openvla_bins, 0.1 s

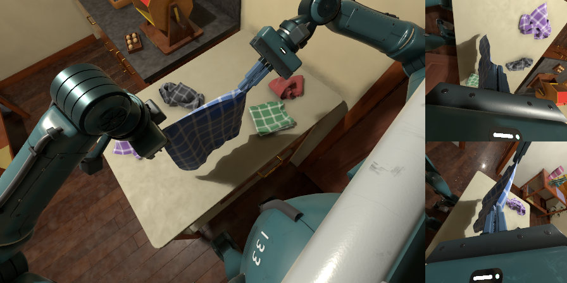R 76 -131 473, -66 67 35, -75 -55 -36, 2. L -118 -12 428, 7 16 98, -63 -75 17, 2. Base. Camera 1505, -9 -43 -90

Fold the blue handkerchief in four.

130 135 129 130 127 126 7 130 134 129 127 129 128 5 128 128 128
